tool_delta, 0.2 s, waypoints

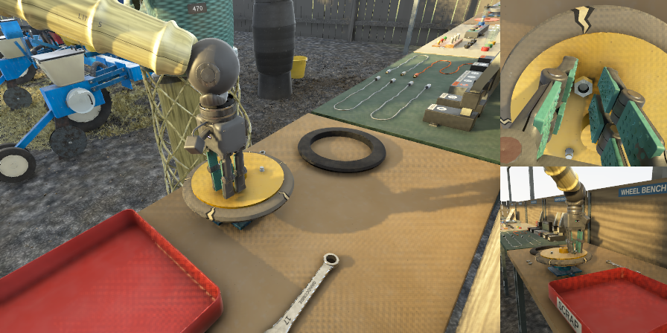R -68 350 472, 0 100 0, -64 0 77, 24. Base. Camera 462, -4 55 83, 100 7 0

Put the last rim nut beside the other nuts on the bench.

R500500500500500551500 B500500500
